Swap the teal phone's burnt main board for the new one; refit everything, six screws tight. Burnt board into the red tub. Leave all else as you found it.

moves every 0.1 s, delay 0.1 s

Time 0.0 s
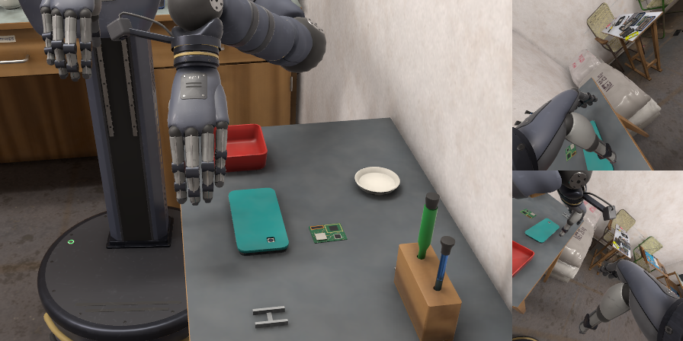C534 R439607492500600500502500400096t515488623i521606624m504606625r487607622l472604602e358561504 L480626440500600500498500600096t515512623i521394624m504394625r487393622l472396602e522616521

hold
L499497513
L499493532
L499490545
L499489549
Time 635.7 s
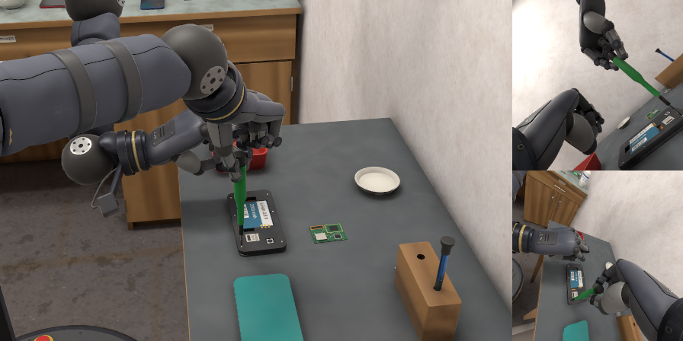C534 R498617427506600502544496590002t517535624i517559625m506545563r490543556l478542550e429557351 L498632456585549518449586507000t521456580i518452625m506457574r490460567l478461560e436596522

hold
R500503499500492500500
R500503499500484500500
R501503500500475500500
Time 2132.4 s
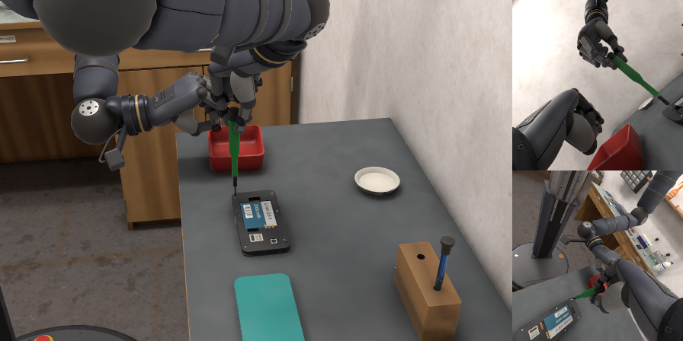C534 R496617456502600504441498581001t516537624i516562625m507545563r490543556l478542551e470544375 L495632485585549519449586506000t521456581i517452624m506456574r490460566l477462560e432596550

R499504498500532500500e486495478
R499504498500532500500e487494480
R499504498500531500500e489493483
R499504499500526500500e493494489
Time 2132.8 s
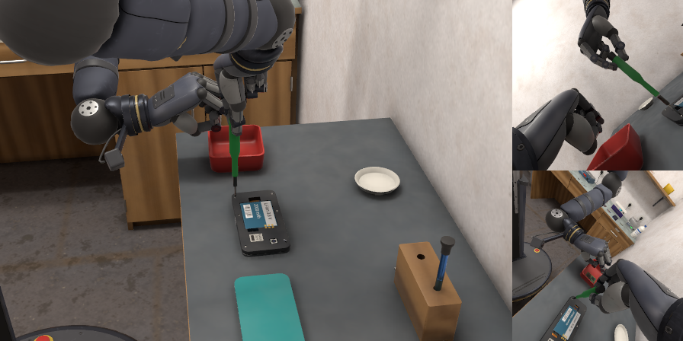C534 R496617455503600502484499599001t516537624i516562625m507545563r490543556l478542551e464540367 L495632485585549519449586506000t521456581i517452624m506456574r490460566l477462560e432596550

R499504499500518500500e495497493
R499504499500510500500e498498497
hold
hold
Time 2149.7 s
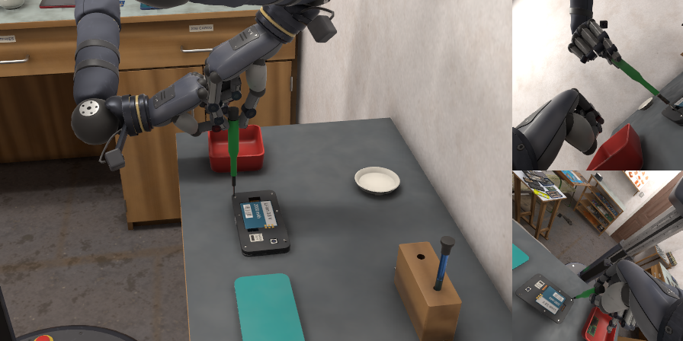C534 R496617456497600504403498476001t516537624i516561624m507545563r490543556l478542551e482543403 L495632485585549519449586506000t521456581i517452624m506456574r490460566l477462560e432596550

hold
R500499500500500499500
R499499500501500498500
hold
hold
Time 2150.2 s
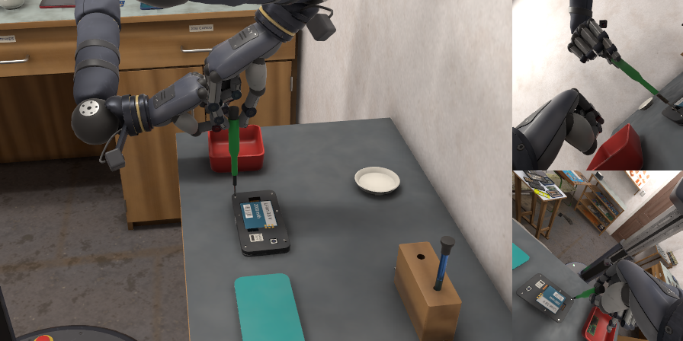C534 R495616457498600505403499476001t516537624i516561624m507545563r490543556l478542551e482543402 L495632485585549519449586506000t521456581i517452624m506456574r490460566l477462560e432596550

hold
R501501500
hold
hold
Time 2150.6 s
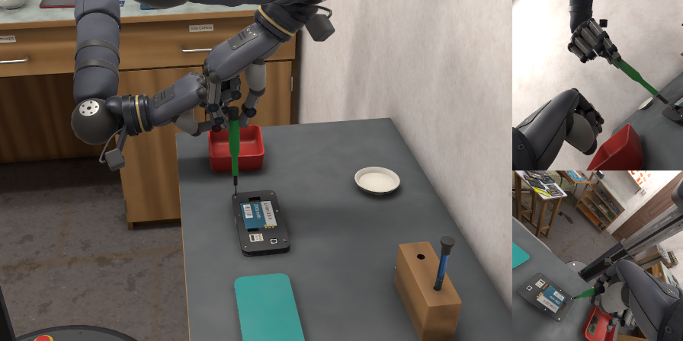C534 R496617456498600505403499476001t516537624i516561624m507545563r490543556l478542551e482543402 L495632485585549519449586506000t521456581i517452624m506456574r490460566l477462560e432596550

R499500500
hold
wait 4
R500502500
R499503500
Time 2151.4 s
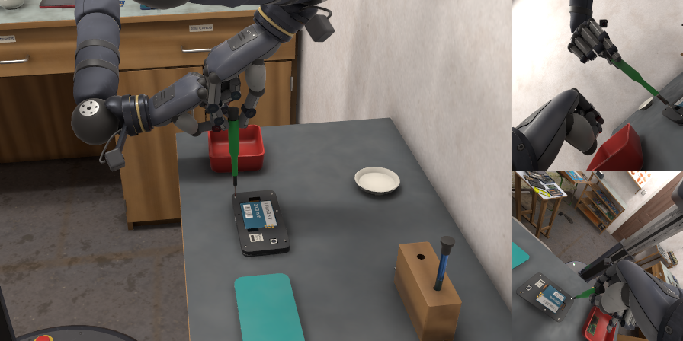C534 R496617457498600505403499476001t516537624i516561624m507545563r490543556l478542551e482543402 L495632485585549519449586506000t521456581i517452624m506456574r490460566l477462560e432596550

R499502500
hold
hold
R500500500
R500498500
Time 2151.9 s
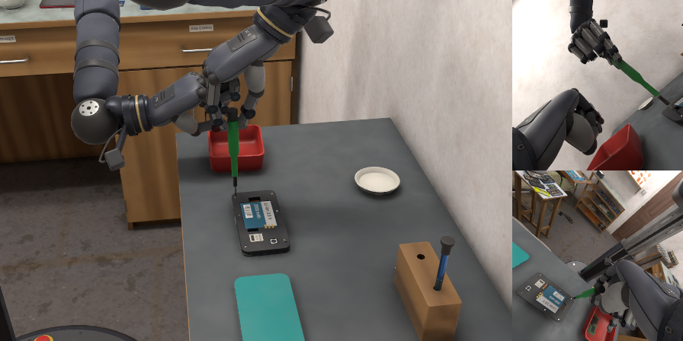C534 R495617457498600505403500476001t516537624i516561624m507545563r490543556l478542551e481543402 L495632485585549519449586506000t521456581i517452624m506456574r490460566l477462560e432596550

hold
hold
hold
R500501500
R500502500
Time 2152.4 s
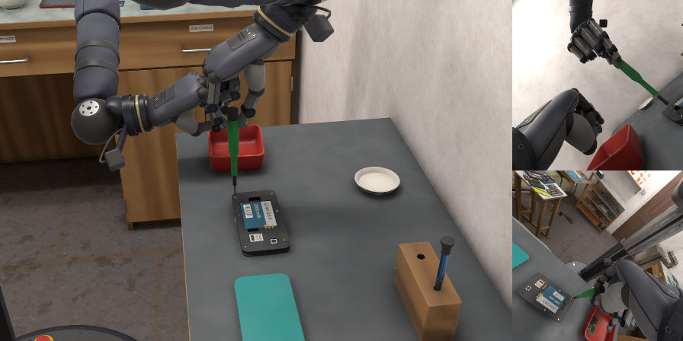C534 R495617457498600505403499476001t516537624i516561624m507545563r490543556l478542551e482543402 L495632485585549519449586506000t521456581i517452624m506456574r490460566l477462560e432596550

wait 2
R500501500
R500502500
hold
R500503500500501500500
R500503500500507500500
R500502500500514500500
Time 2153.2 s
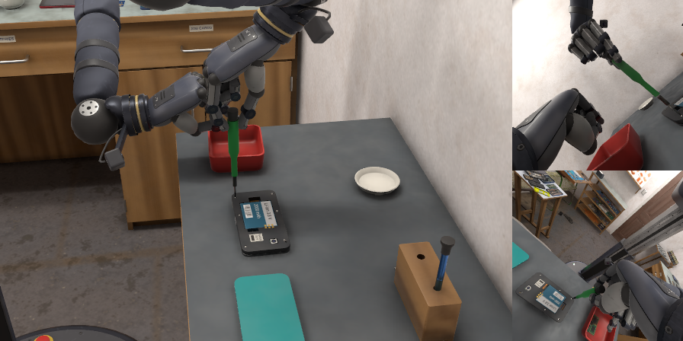C534 R495617457498600505403499477001t516537624i516561624m507545563r490543556l478542551e481544402 L495632485585549519449586506000t521456581i517452624m506456574r490460566l477462560e432596550

R500502499500523500500
R501502498500531500500e492504477
R501502498501534500500
R500503498501534500500
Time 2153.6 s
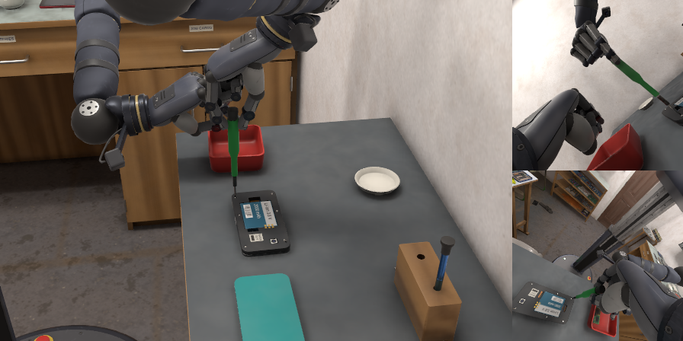C534 R496617457500600505400500508001t515537624i516561624m507545563r490543556l478542551e479545396 L495632485585549519449586506000t521456581i517452624m506456574r490460566l477462560e432596550

R499502499500534500500e487504471
R500502499500534500500
R500502499500534500500
R500502498501534500500e485500472
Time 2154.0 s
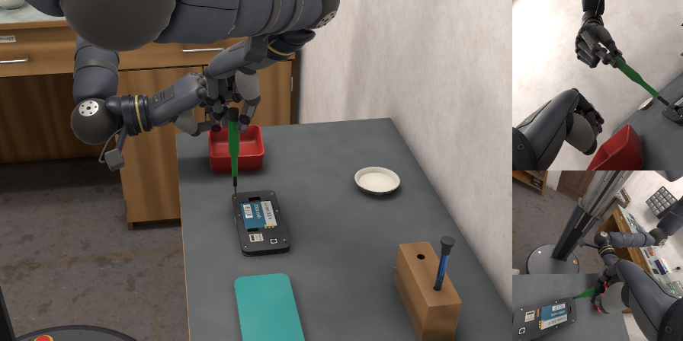C534 R496617456503600504416500554001t515537624i516561624m507545563r490543556l478542551e474546384 L495632485585549519449586506000t521456581i517452624m506456574r490460566l477462560e432596550

R499502498501528500500
R499502499500520500500
R500502500500511500500
hold
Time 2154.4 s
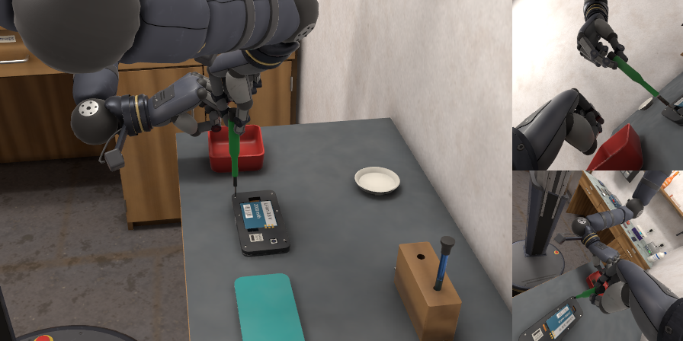C534 R495617456504600503446500584001t515537624i516561624m507545563r490543556l478542551e468546374 L495632484585549519449586506000t521456581i517452624m506456574r490460566l477462560e432596550

hold
hold
R499502499500507500500
R499502499500515500500
